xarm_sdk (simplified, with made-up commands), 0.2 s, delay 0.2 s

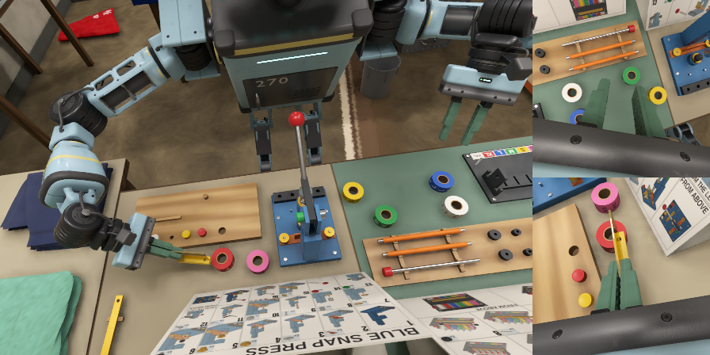R 541 -335 96, 14 69 -71, 98 -20 0, 2. L 448 274 282, 46 -24 -85, -46 -89 0, 28. Base. Camera 771 -84 734, -54 -2 -84, 10 99 -9
right.set_servo_cartesian([541.1, -335.3, 96.1, 179.6, -45.1, 78.9])
right.set_gripper_position(15)
left.set_servo_cartesian([447.5, 274.0, 282.4, 180.0, -31.6, -27.7])
left.set_gripper_position(218)
base.move(0.0, 0.0, 0.0)

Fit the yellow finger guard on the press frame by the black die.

right.set_servo_cartesian([495.0, -233.4, 97.1, 179.7, -45.3, 84.5])
right.set_gripper_position(4)
left.set_servo_cartesian([447.6, 273.9, 282.3, 180.0, -31.6, -27.7])
base.move(-0.2, 0.1, 0.0)
